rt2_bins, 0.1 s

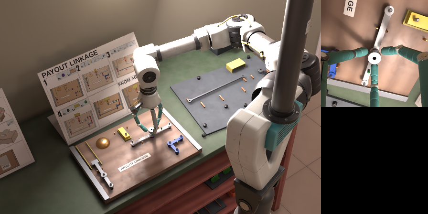R 510 -97 60, 0 0 -100, 87 -50 0, 29, tips 0 -21 200, 18 10 200, -18 10 200. Base. Camera -371 800 1395, 49 -53 -70, -76 -65 -4

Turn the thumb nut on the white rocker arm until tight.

0 128 128 127 128 128 173 213 128 128 128 128 128 128 128 128 128 128 128 128
